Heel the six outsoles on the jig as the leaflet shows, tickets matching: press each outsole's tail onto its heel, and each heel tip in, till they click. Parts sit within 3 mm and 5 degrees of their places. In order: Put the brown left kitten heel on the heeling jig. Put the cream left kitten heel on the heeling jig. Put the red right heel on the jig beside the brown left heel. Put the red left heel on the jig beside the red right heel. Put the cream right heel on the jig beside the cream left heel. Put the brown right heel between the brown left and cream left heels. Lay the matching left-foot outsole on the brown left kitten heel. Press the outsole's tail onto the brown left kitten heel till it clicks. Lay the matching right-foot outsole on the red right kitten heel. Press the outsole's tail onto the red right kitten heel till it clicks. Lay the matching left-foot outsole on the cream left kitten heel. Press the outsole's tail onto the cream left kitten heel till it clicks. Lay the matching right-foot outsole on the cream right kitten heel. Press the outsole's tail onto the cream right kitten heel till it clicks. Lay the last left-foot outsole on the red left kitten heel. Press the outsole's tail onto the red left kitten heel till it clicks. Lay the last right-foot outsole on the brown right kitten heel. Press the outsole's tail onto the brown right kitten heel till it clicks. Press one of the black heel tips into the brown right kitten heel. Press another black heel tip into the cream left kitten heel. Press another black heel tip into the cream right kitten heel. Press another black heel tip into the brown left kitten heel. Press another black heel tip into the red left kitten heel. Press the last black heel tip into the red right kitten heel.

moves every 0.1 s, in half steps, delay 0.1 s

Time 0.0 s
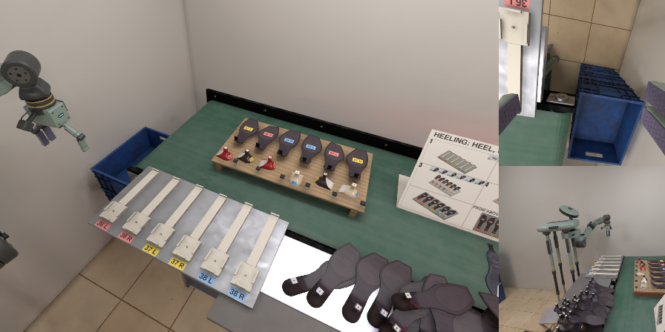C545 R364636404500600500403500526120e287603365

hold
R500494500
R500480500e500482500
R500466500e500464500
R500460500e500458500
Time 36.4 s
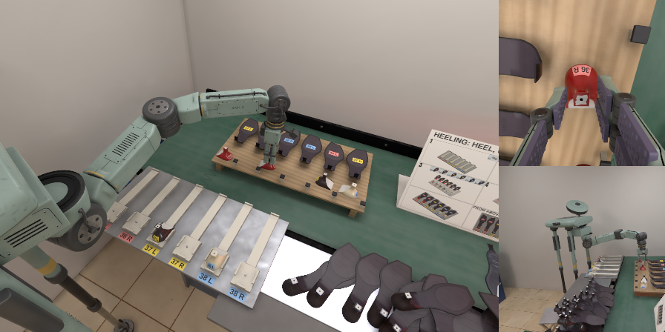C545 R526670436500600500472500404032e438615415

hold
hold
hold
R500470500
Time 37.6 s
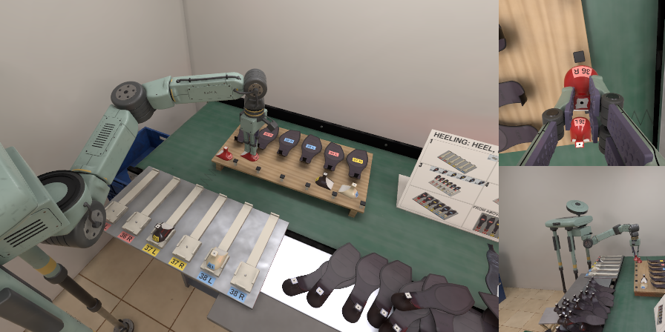C545 R504654428501600501440502420015e418606419

R394500462497552503500e400500505
R395500460497552503500e401508501
R397500461498550501500e403516498
R397500461498550501500e405520492
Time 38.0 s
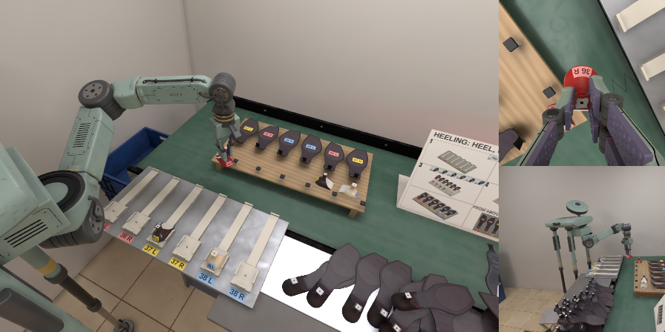C545 R482653419501600501414501449015e394606420

R397500461498552501500e404526487
R396502463498552501500e406524480
R394502462499552504500e402498464
R397500461499550504500e402496456
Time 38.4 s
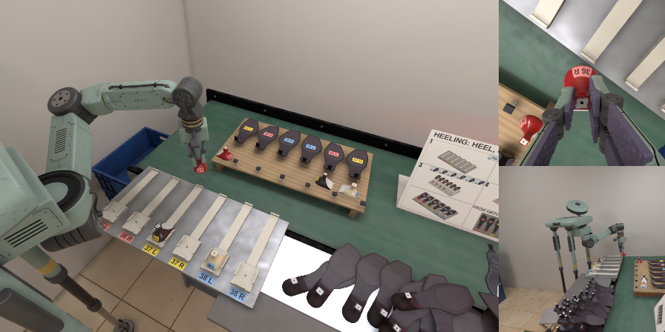C545 R459654411501600501401501485015e372611417

R397500461498552501500e397496444
R396502463498552501500e396506438
R402502464498550501500e405502430
R417504468498542501500e419500431
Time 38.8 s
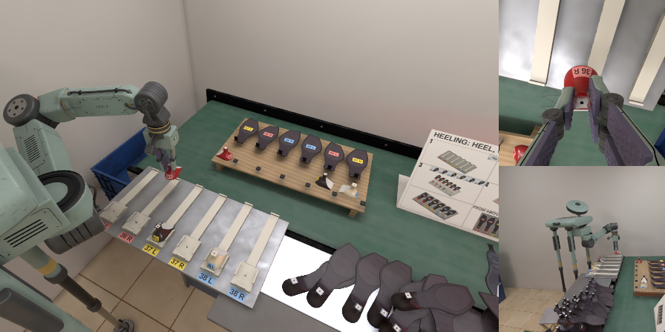C545 R436654403501600501403501523015e350611405

R438502476499530502500e441490439
R468502488499516502500e466488462
hold
hold
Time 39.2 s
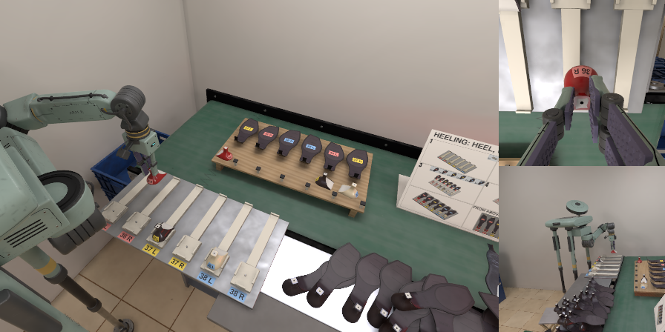C545 R425654398500600500409500541015e336610393

R500500500
B499500500
B492496500
B479490500
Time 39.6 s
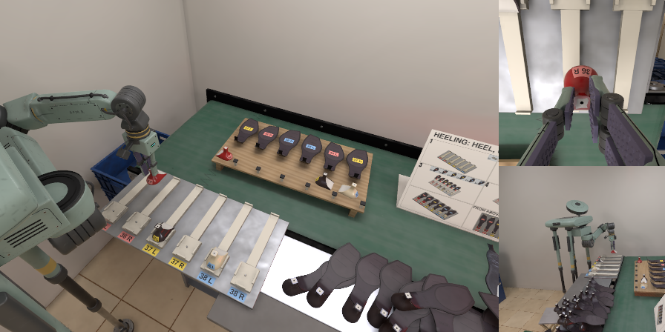C545 R425654398500600500409500541015e336609393

B464485499
B454481499
R498498499 B451479499
B455480499
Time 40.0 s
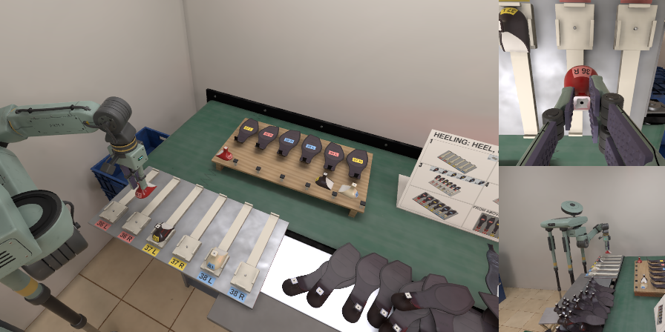C545 R419654381500600500409500541015e332609378

B464484499
B475489500
hold
hold
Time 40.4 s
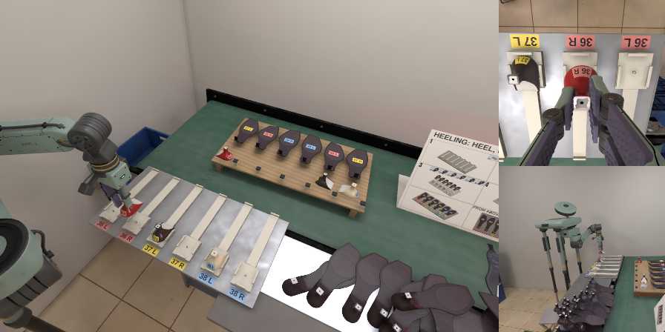C545 R414654366500600500409500541015e326609361

hold
hold
hold
hold
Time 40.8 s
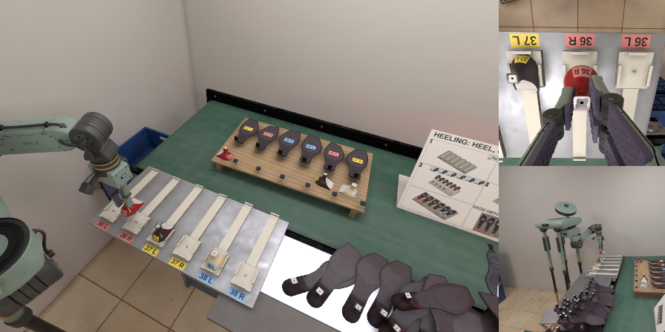C545 R415654367500600500409500542015e326609361

hold
R501522498
R502544499
R502548499
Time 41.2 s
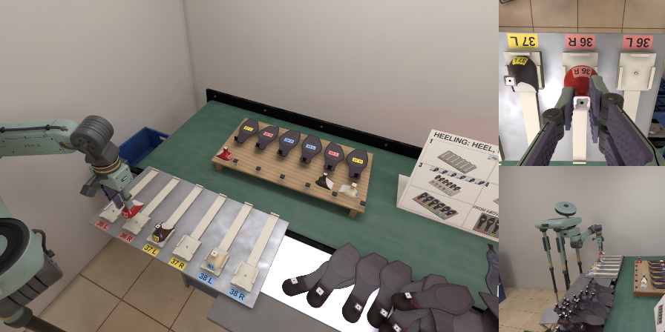C545 R415658366500600500409500542015e326610361

R502546499
R501538498
R501530498
R502520501
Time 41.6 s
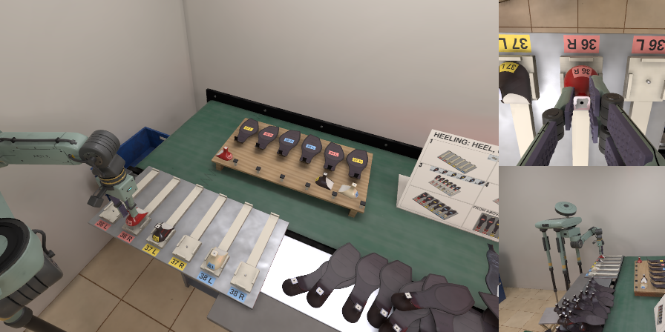C545 R415667366500600500409500542015e325615363

R502516501
R500512500
R498510499e499500498
R500510500e499498498
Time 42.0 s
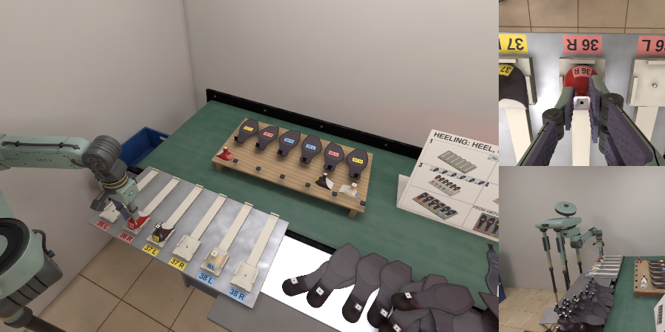C545 R415671366500600500409500541015e325617363

R500508500
R500508500
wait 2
R500500500
hold
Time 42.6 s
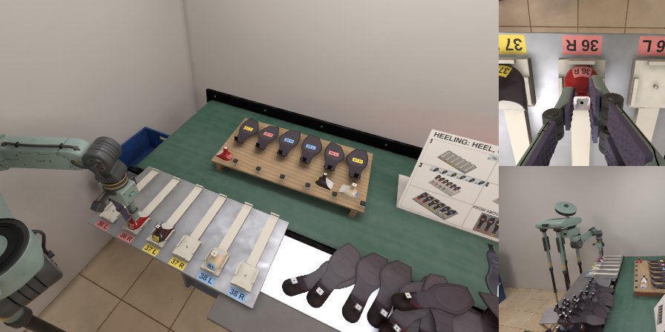C545 R415671366500600500409500541015e325617363

hold
hold
R500500500500500500514
hold
hold
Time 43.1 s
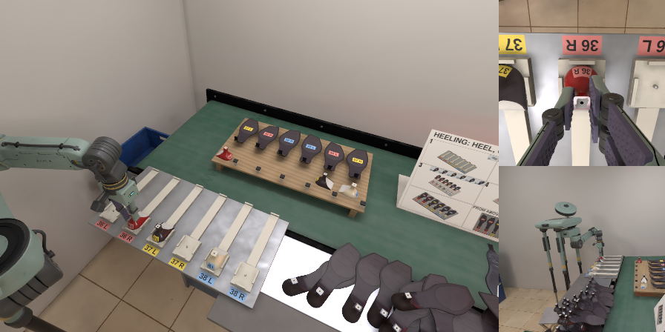C545 R415671366500600500409500541017e325617363

hold
R500492500500500500503
R501468502
R510450511500496500500
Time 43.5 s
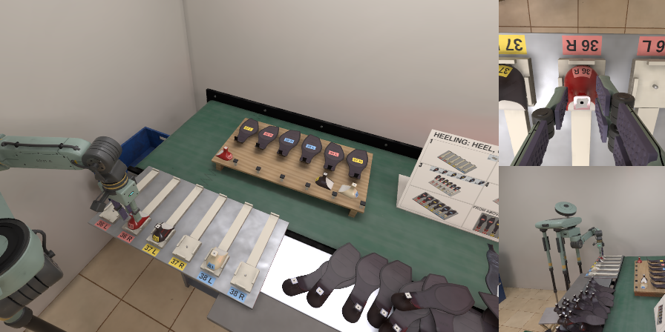C545 R415670366500600500409500541032e325616363

R526454534500484500500
R544466555500474500500e546462530
R553478565500468500500e555460535
R559488569500464500500e558470538
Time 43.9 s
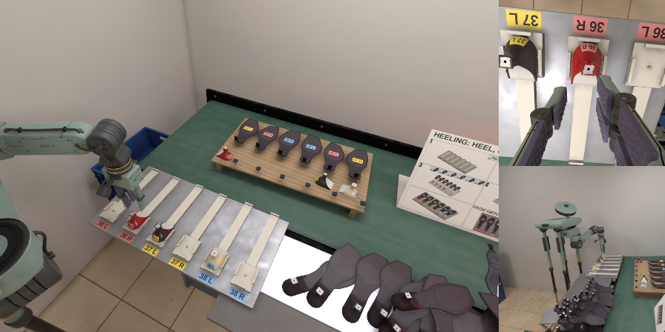C545 R421661373500600500405500531032e331610367

R557494568500464500500e559476536
R558498571500464500500e559480534
R558500571502464499500e560482530
R559500573502464499500
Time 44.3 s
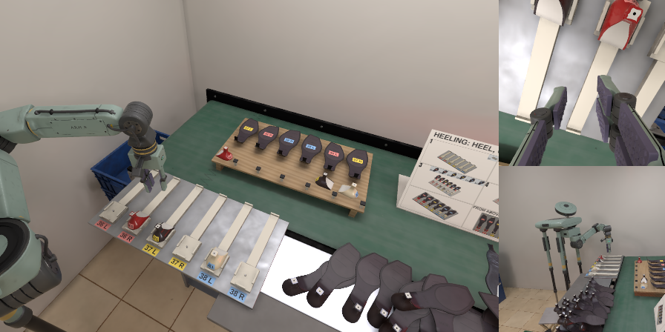C545 R432659386499600499400499508032e345604375

R558500573502464499500
R558500571502464499500e565520537
R558500571502464499500e567526536
R559504573502462501500
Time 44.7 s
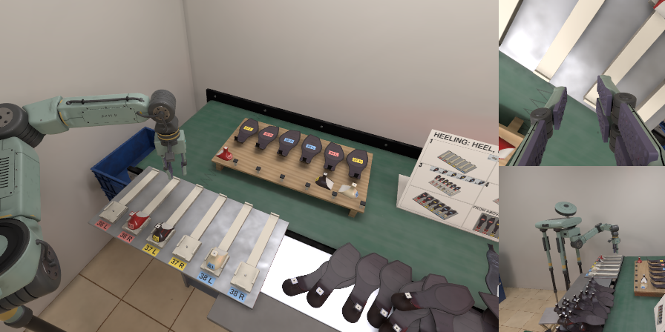C545 R446658404500600499403500478032e359604382

R558502571502464501500
R558502571502464499500
R558502573502464499500e577506516
R556502570502464499500e578500510
